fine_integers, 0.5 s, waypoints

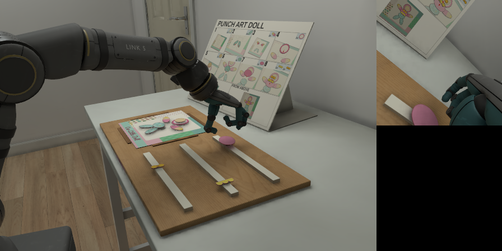R 557 181 830, 0 0 -100, 100 2 0, 30, tips 12 10 91, 13 69 91, 5 37 62. Camera 334 -497 1129, 18 91 -36, 97 -22 -7
55681,18118,83017,21997,22409,-25,3019,1239,985,9068,1299,6851,9126,515,3678,6199

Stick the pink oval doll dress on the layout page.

55666,17968,80490,22576,21838,82,3031,1222,894,9059,1302,6853,9131,516,3679,6210
